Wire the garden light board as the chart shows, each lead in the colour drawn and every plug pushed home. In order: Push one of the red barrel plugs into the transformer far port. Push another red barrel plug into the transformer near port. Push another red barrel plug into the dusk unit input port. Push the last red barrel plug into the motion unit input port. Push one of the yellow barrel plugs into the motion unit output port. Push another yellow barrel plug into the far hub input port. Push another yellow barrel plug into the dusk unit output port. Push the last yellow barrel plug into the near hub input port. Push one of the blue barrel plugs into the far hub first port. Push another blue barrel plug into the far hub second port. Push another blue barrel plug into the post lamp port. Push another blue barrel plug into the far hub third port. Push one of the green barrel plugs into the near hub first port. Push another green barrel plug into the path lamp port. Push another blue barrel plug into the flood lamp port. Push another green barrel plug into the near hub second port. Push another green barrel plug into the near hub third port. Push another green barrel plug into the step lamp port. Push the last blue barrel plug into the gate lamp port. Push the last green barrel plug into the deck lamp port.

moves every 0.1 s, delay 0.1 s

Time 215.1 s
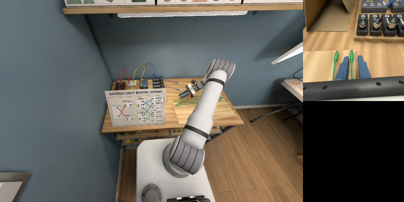C553 R563675395420558483479499598016e578572350

R461458509511476480500
R459462511511474480500
R456469514512473482500
R454475516513472485500
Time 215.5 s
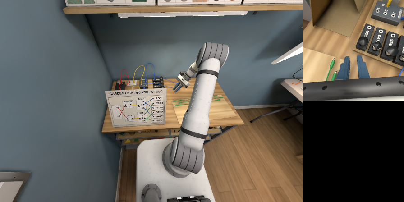C553 R546658399451582471444496583016e552550347

R452483518513471488500
R450489521513471490500
R448496523513470492500
R447500524513470494500
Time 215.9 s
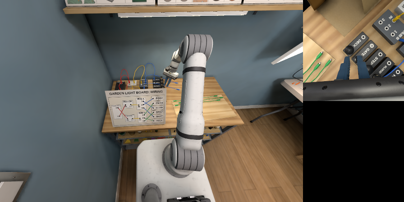C553 R529652406475593471418496557016e538546346

R446503524512470494500
R445505525512470495500
R444512524511473496500
R446521521510478497500
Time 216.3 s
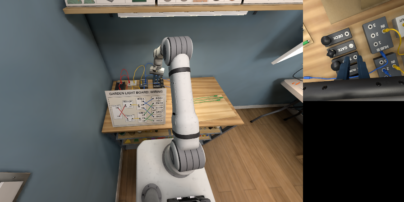C553 R508652416494598481402497518016e522549347

R453530518507485498500
R461533514504491499500
R472529509502496500500
R481520506501498501500
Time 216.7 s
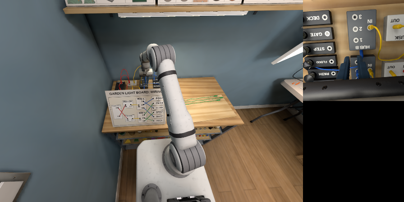C553 R488663424501600490400500494016e510559352

R490510503501499501500
hold
hold
hold
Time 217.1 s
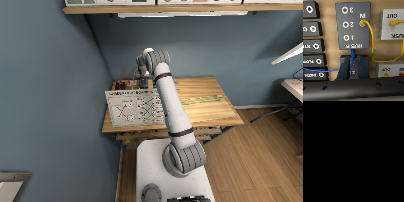C553 R483668426501600491400500491016e506564354

hold
R501509500503503500500
R501519500506506500500
R501522500506506500500
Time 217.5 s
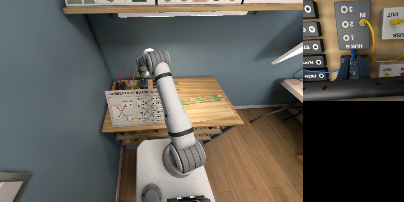C553 R483671426500600494400500494016e506564354

R501518500504504500500
R501514500
R501512500
R500511500
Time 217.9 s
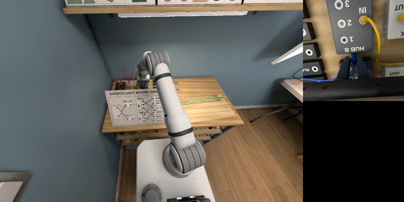C553 R484678426500600499400500499016e506565354

R500510500
R500506500
hold
R500500500
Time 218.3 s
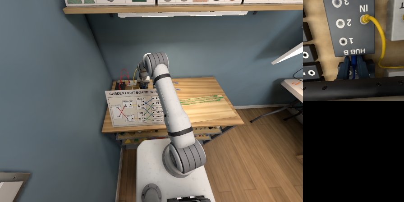C553 R484681426500600499400500499016e506567355

R500500499500500500484
hold
hold
hold
hold
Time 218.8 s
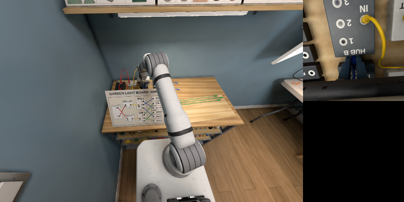C553 R484681426500600499400500499011e506567355

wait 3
R500493501501499500500
R500486502502497500500
R501482502504492501500
R502484502507487502500
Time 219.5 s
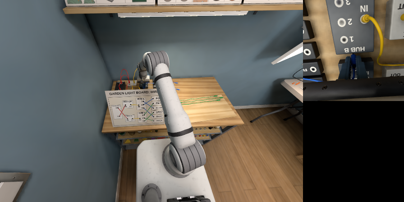C553 R484678426500600500400500496011e506566355

R503486504510483503500
R504487506513481503500
R504489507515481505500
R504492507516483507500
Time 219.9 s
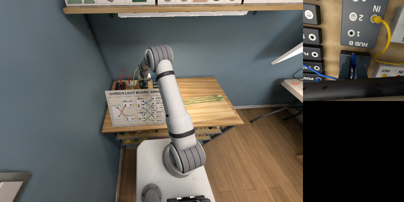C553 R485673428495599515404499472011e508558351

R504494507516484508500
R504495507516485508500
R503496507515488507500
R504497506512491506500
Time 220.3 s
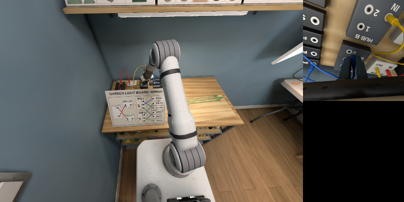C553 R486670431479592533412498452011e513551348

R503498505510492505500
R502498504509493505500
R501498503508495504500
R501498502505497502500
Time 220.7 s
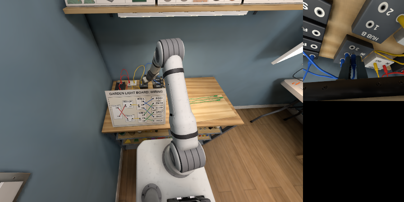C553 R488670433469585543418499443011e517550347

R500499501
hold
hold
hold
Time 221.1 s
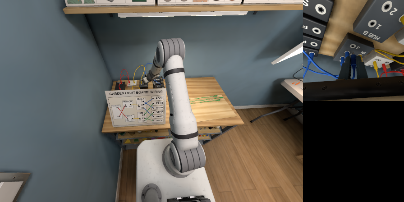C553 R488669433468583545419500442011e518550348

R500503500
R501507499
R501510499
R501510499
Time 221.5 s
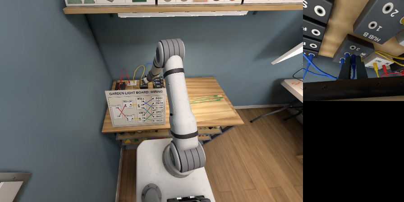C553 R488671433468583545419500442011e518551348

R500509500
R500509500
R500509500
R500511500
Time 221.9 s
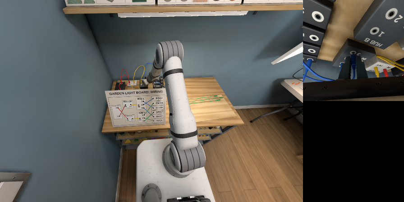C553 R488675433468583545419500442011e517553350

R500513500
R500515499
R500515500
R499510500
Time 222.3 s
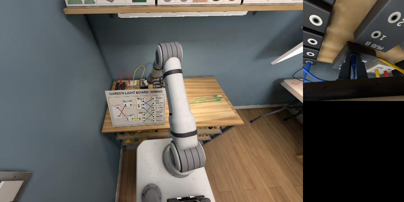C553 R488677433467583546419500442011e517555352

R500507500
R500503499
R500502499
hold
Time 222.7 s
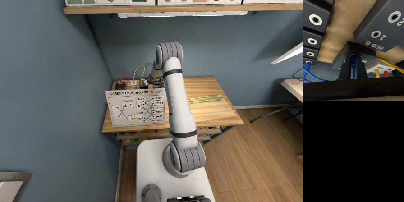C553 R488677433468583545419500442011e517555351

hold
R500500500500500500500
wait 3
R500500500500500500510
R500500500500500500508
hold
hold
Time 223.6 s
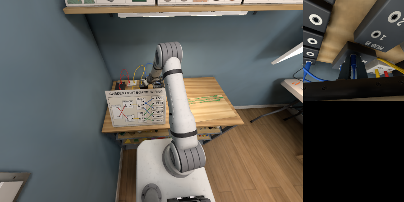C553 R488677433468583545419500442016e517555351

R500499500
R504488495
R508474490499500501500
R515466486496503502500
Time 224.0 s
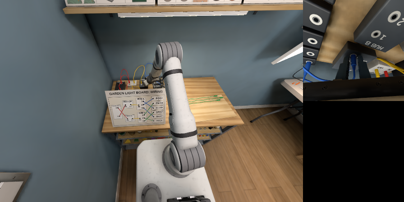C553 R488676432468583545419500442019e518553350

R520467486491508504500
R523469487487511505500
R528471488482515507500
R532474489478519509500
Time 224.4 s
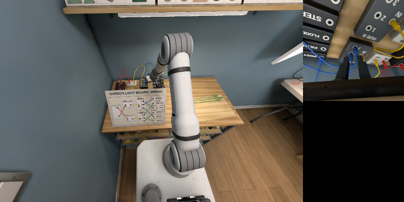C553 R495662427467586540414490450019e523543342

R536480488475522509500
R537485486474523510500
R537490483473523510500
R537494481474523510500
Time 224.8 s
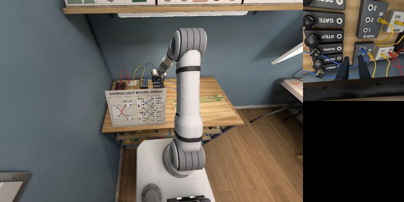C553 R508654422464591521407467482019e531539340

R537499479474522510500
R536501477474522511500
R537503477474522511500
R537505476475523510500
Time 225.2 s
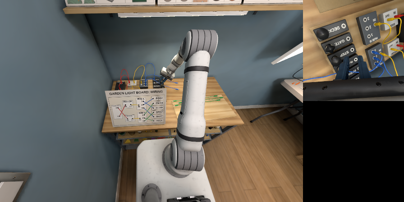C553 R523652413454589502414455526019e542541341

R538506476475523510500
R538507475474522510500
R539511477474522511500
R539515479475522510500
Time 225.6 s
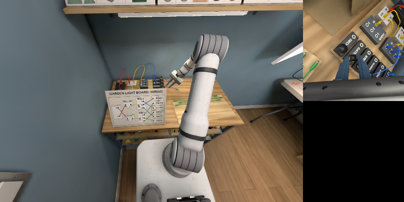C553 R538654404440579489436460566019e554546344

R540522482475522510500
R541530484475522510500
R540538489477520509500
R535540493481517508500
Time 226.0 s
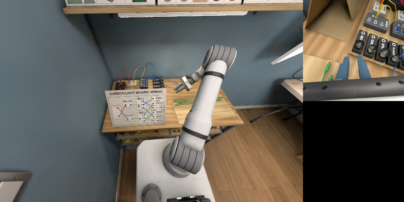C553 R556665395423562485470484594019e574563348

R526535497487512505500
R517527499492507503500
R509515500496504501500
R503506500
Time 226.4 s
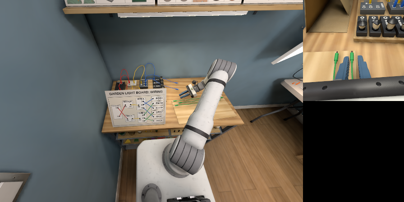C553 R565677394417554487484498599019e582575350

R501501500500500500500
hold
hold
R490505497
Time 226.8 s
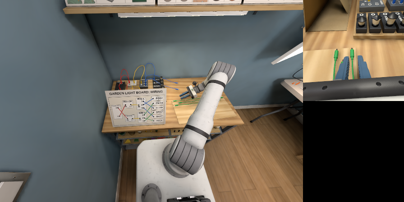C553 R566678394416553488485500599019e583577350

R481511494
R477514493
R481512494500501500500
R487511495
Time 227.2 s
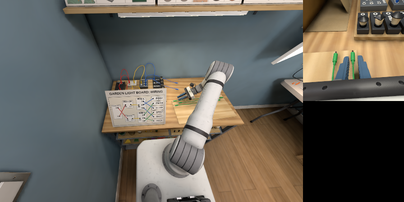C553 R559683392416553488485500599019e580577352

R491510497
R494510499
R495509499
R497506499
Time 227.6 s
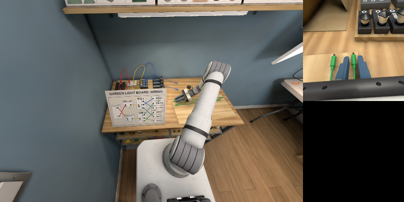C553 R556686391416553488486500599019e579578353

hold
R500501500
R500501500500500500481
hold
hold
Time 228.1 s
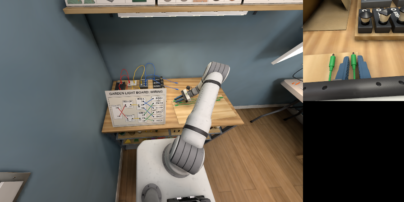C553 R555687391416553488486500599019e579579353

hold
hold
hold
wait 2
R501485501501500499500
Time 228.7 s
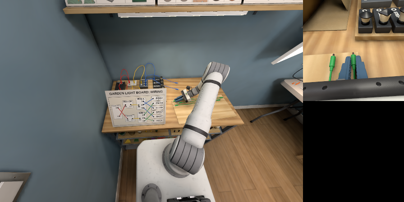C553 R555687391416553488486500599011e579579354

R502468501504499497500
R502455502514496494500
R502454504524493492500
R501460506530492491500
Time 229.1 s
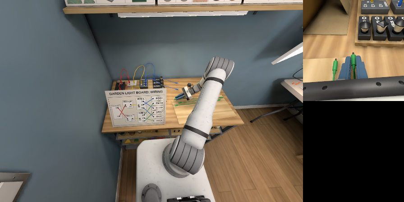C553 R556677391419557491484493598011e577568350

R500468507532491491500
R499474507533491491500
R499476508533491492500
R498477507533490492500
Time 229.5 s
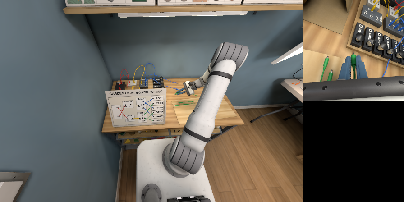C553 R556664394427568509469455584011e571550340

R497477507533490492500
R495477507533489491500
R494478507532488491500
R491479508531486491500
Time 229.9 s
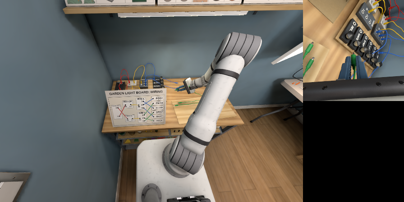C553 R554653397433567533450427546011e567538330

R488481508530485491500
R484482508530483490500
R481484508529481489500
R477487508527479488500
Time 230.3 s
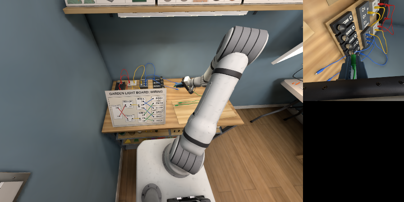C553 R549646401433559545434425501011e563534328

R474490508525478488500
R471494509523477487500
R467497509521476485500
R462501510519475483500
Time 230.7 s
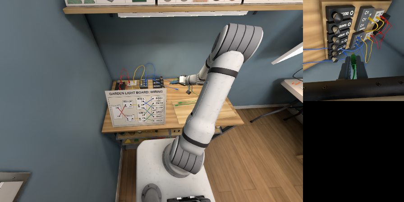C553 R540642404430557544429441462011e559534329

R457504510518476482500
R450511510516477481500
R444518510513479481500
R441526510508484481500
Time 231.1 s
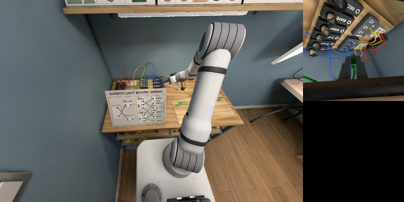C553 R520646408433566534439476424011e545534333

R442529509505489482500
R449529507502493485500
R457525506501495487500
R468525504500497490500
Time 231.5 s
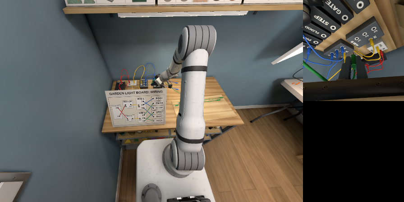C553 R499657412445579528448494415011e530539339

R475525504500498492500
R483525502500499494500
R488521502500500496500
R494512500500500498500
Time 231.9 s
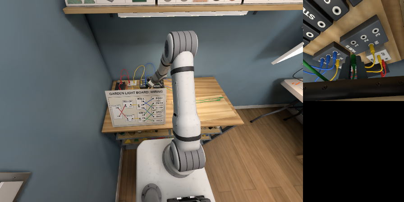C553 R490666414452584527450499413011e524543343

hold
hold
hold
R500500500
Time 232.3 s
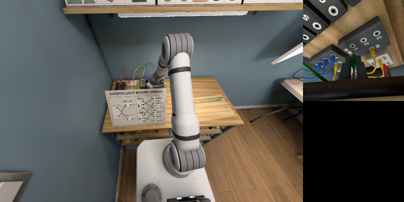C553 R488669414454585526450500413011e522545344

hold
hold
hold
hold
hold
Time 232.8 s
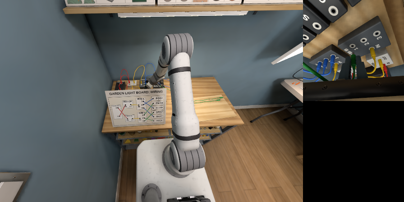C553 R488669414454585526450500413011e523545344

hold
hold
hold
hold
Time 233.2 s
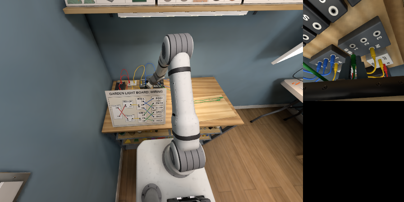C553 R488669414454585526450500413011e523545344

R500504500
R501508500
R501510500
R501510500
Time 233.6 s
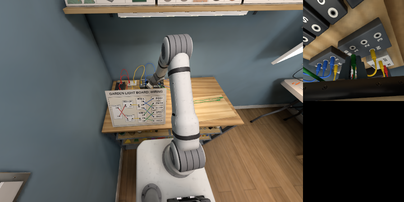C553 R488672414454585526450500413011e522546345

R500509499
R500509500
R500510500
R500511499
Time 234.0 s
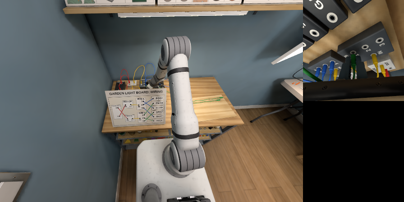C553 R488675414454585527450500413011e522548347

R501513499
R501515499
R500514500
R499509500
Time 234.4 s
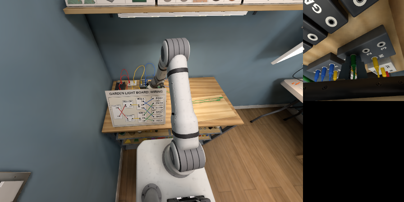C553 R488677415453584527450500413011e522550349

R500506500
R500503499
R500502499
hold
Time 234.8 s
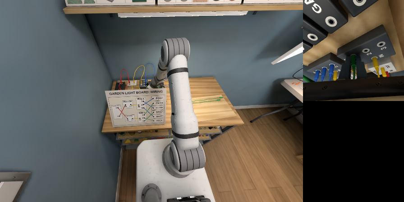C553 R488677414453584527450500413010e522550348

hold
R500500500500500500500
hold
hold
hold
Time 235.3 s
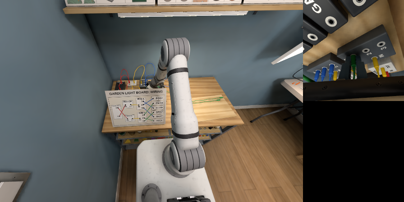C553 R488677414453584527450500413010e522550348

R500500500500500500510
R500500500500500500509
hold
hold
R502495499
